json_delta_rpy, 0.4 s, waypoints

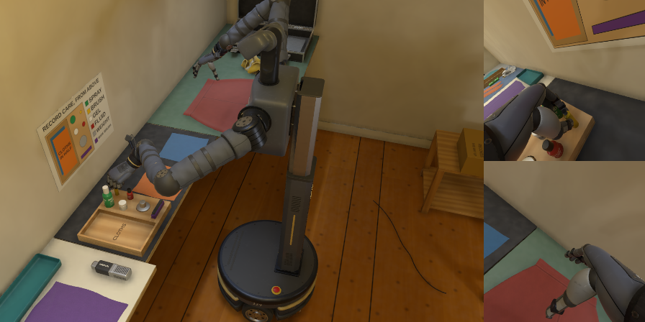R 440 -424 235, 0 0 -100, 100 0 0, 96, tips 15 -12 123, 21 106 124, 4 106 125, -13 107 122, -28 104 102. L 618 280 83, 26 0 -96, -58 -80 -16, 4, tips 16 -34 124, 16 -59 125, 7 -45 63, -10 -42 56, -22 -42 51. Base. Camera -189 1435 1343, 17 -74 -65, -97 -24 1

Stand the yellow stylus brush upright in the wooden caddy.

{"right": {"position": {"x": -0.1, "y": 0.1, "z": 0.0}}, "left": {"position": {"x": 0.5, "y": 0.5, "z": -6.4}, "rotation": {"roll": -0.1, "pitch": -0.2, "yaw": 0.0}, "grip": 0.00, "thumb": {"thumb_x": 1.3, "thumb_y": -13.2, "thumb_z": -4.1}, "index": {"index_x": 1.4, "index_y": 12.1, "index_z": -4.2}, "middle": {"middle_x": 0.0, "middle_y": -0.1, "middle_z": 0.0}, "ring": {"ring_x": -0.1, "ring_y": -0.2, "ring_z": -0.4}, "little": {"little_x": 0.6, "little_y": 0.4, "little_z": 0.1}}}
